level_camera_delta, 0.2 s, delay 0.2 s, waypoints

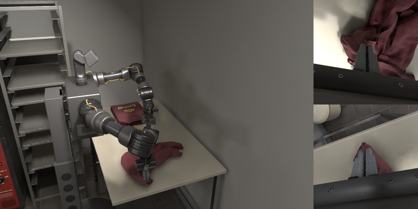R -54 988 1124, 0 100 0, -96 0 -27, 3. L -51 927 1529, 0 100 0, 58 0 -82, 3. Base. Camera 1079, 0 43 90, 100 -1 0

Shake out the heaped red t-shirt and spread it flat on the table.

R511484506500499499497 L487489530500485497497 B500500500
